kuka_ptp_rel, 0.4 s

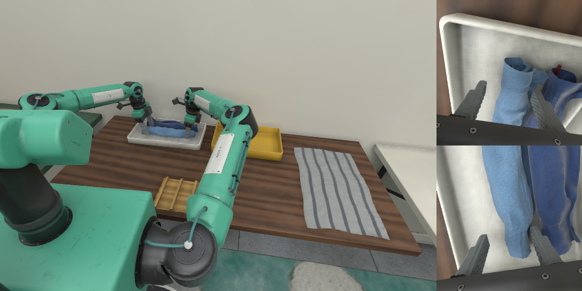R joints 104 16 -118 56 -56 72 -55, 769 -109 42, 0 20 -98, 100 -5 -1, 60. L joints 102 13 -115 50 -56 75 -63, 779 95 43, -1 -21 -98, 100 -5 0, 65. Torso joints 471. Base. Camera -149 -307 698, 78 4 -62, 8 -100 4

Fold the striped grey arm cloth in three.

R: PTP_REL {A1 5.03, A2 1.64, A3 -0.61, A4 4.26, A5 -0.13, A6 -1.33, A7 1.93}
R: GRIP(63.4)
L: PTP_REL {A1 4.58, A2 2.10, A3 0.54, A4 4.95, A5 -1.41, A6 -1.04, A7 2.69}
L: GRIP(68.1)
